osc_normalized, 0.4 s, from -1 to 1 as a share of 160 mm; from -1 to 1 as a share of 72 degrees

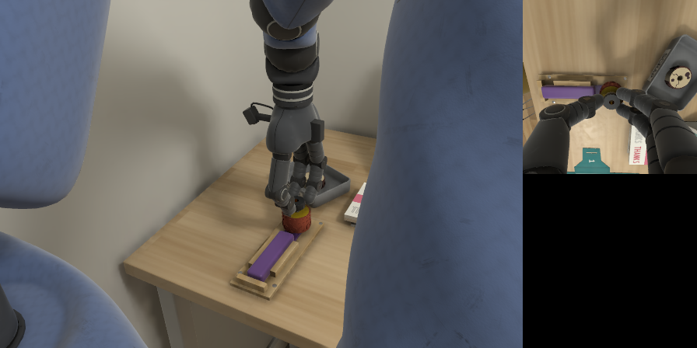R 559 200 74, -1 0 -100, 99 16 -1, 19, tips 0 -21 176, 15 20 178, -15 22 177. Camera 33 -228 553, 61 58 -53, 66 -75 -6

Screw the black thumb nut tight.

[0.001, 0.003, -0.001, 0.000, 0.001, -0.118, 0.95, 0.000, 0.017, -0.004, 0.000, -0.018, -0.007, 0.000, -0.015, -0.002]
